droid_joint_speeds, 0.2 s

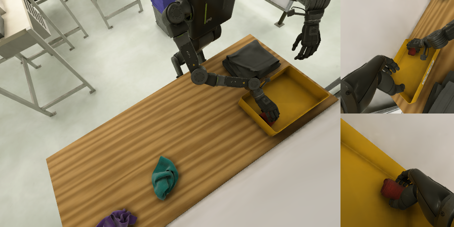R joints 42 3 -63 61 -22 -50 76, 622 15 835, 44 1 -90, 90 2 44, 56, tips 15 11 124, 21 83 125, 4 82 125, -12 83 122, -27 85 109. L joints 53 56 -41 114 68 -77 14, 464 228 1068, 0 0 -100, -85 53 0, 45, tips 15 -17 125, 21 -77 125, 4 -77 125, -13 -76 121, -27 -79 109. Torso joints 373. Base. Camera 693 -582 1786, -41 11 -91, 53 84 -14

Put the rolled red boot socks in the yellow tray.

[0.01, -0.02, 0.00, -0.04, 0.00, 0.01, 0.00, 0.41, 0.000, 0.000, 0.000, 0.000, 0.000, 0.000, 0.000, 0.000, 0.000, 0.000, 0.000, 0.000, -0.005, 0.000, -0.001, 0.00, 0.00, 0.00, 0.00, 0.00, 0.00, 0.00, 0.54, 0.000, 0.000, 0.000, 0.000, 0.000, 0.000, 0.000, 0.000, 0.000, 0.000, 0.000, 0.000, 0.000, 0.000, 0.000, 0.000, 0.000, 0.000, 0.00]
